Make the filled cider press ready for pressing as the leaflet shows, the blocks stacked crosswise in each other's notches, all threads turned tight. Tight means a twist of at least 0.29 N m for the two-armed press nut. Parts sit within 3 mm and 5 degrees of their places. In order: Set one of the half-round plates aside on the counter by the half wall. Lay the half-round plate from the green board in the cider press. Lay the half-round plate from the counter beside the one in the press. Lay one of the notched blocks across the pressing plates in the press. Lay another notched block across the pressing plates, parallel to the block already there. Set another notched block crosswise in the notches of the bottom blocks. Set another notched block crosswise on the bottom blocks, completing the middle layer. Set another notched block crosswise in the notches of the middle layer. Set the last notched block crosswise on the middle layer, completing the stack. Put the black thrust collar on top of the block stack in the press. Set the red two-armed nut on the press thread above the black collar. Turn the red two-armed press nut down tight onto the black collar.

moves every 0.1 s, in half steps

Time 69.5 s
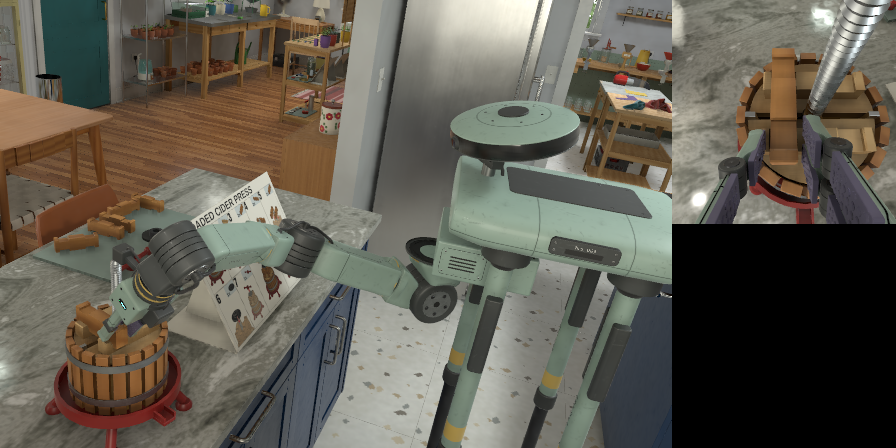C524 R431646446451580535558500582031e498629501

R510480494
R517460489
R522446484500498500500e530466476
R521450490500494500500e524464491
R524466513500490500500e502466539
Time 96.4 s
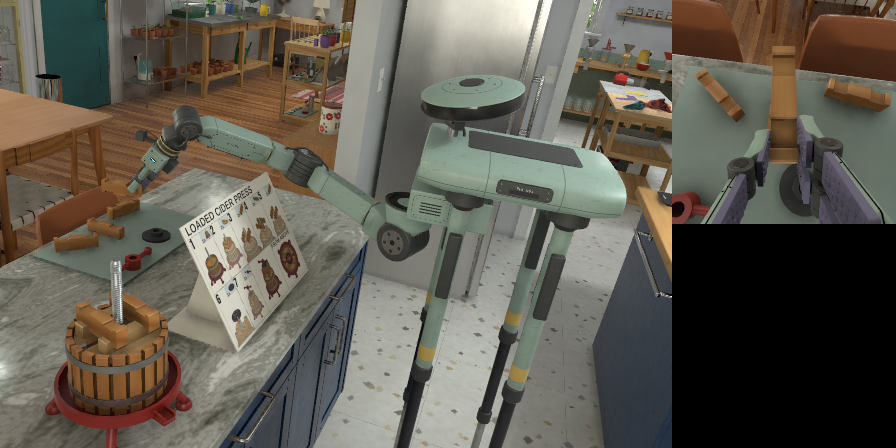C524 R385654620443581510517500599021e495640651

R540408449498478498500
R540410447501478496500
R539408443501478496500
R538410441498478498500
R536410438498476498500
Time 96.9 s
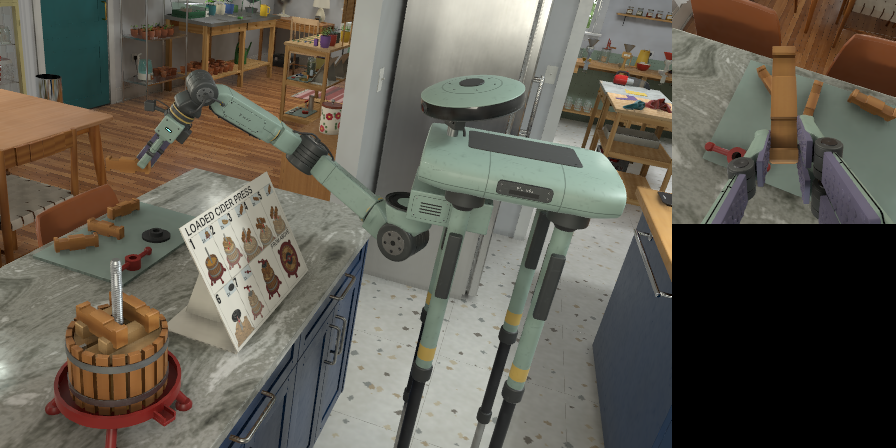C524 R395630605444583498496500600021e497628645

R534412436500474498500
R533414432500474498500
R532422429500476498500
R529426422500476498500
R525436413500476498500
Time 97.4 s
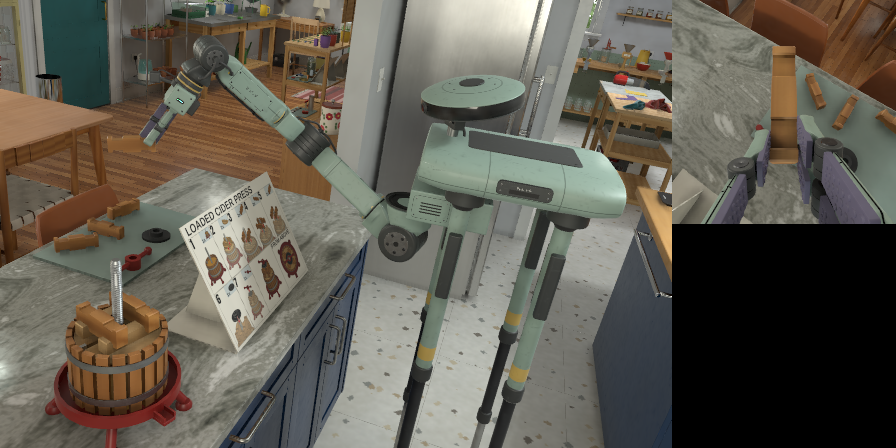C524 R404609586448584485473500596021e497616630

R521444404500476500500
R518460398502476500500
R516476391502476502500e491492418
R513490386500476502500e490502424
R512502390498476502500e490504434
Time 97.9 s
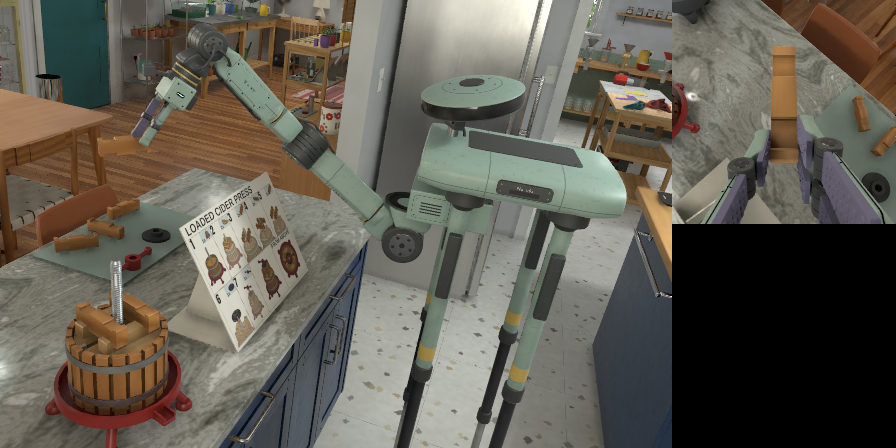C524 R409601557453584474452500587021e495611608

R514510388498478502500
R514518388500478502500
R516522389499478504500
R518526391497478503500
R519530394498480502500
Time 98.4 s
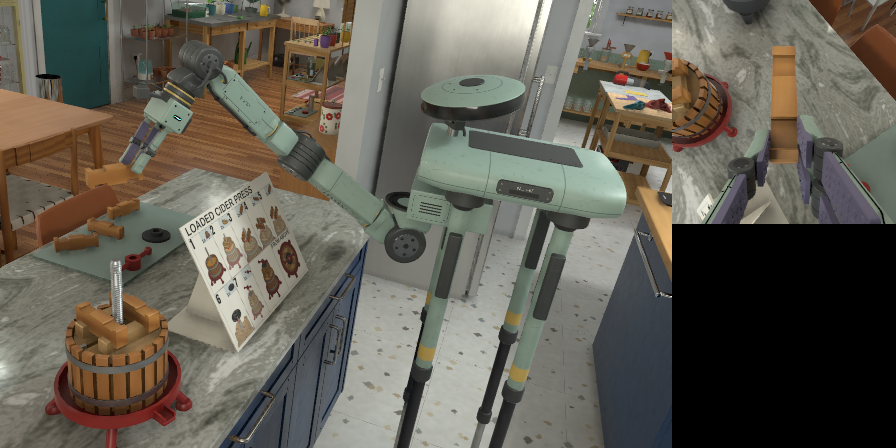C524 R413607527458583464435499576021e494614593

R521534394498482502500
R523536393495482503500
R525540397496482501500
R522542400498484502500
R525546397498484502500
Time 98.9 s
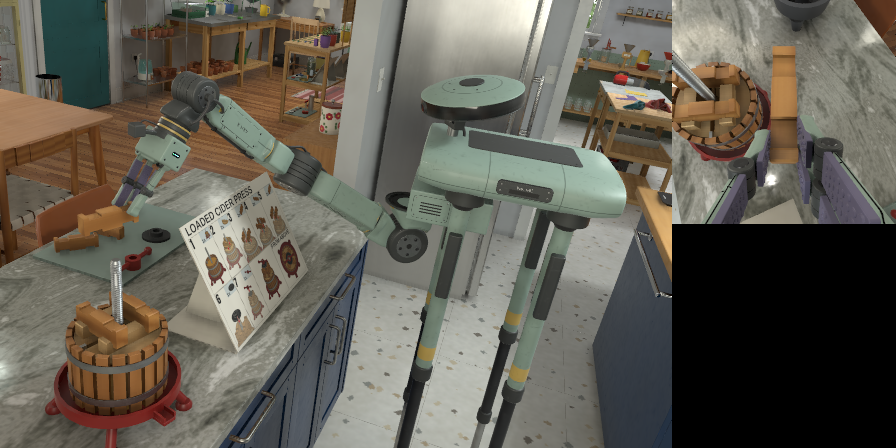C524 R419618499463582456424500565021e493619581

R524548401498486502500
R523550405498488502500
R520550416500490502500
R519548431500492500500
R513540452
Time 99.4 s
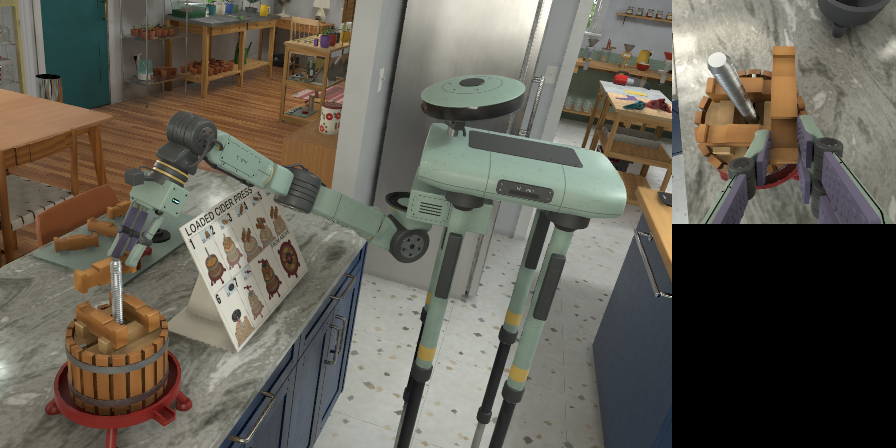C524 R425631477467582452418500557021e494626568

R506534471
R503518488
hold
hold
R500500500
R500502498
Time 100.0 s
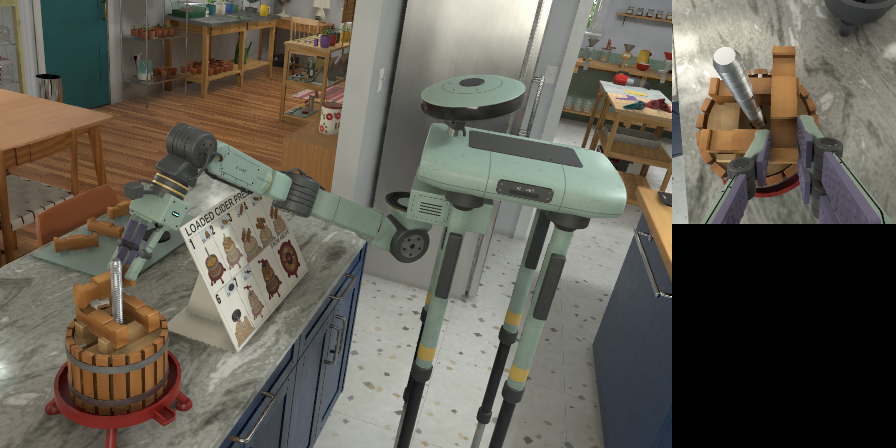C524 R426635474467581452418500557021e494628567

R501508496500500502500
R501516494
R501522494
R501522496498500500500
R500516500
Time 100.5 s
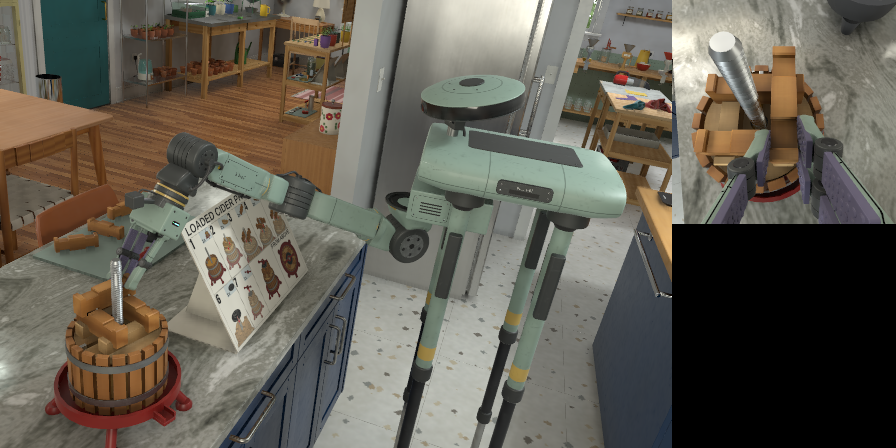C524 R426639473466581452418500557021e491631569

R500512502
R500508498
hold
hold
R500504500500500500510
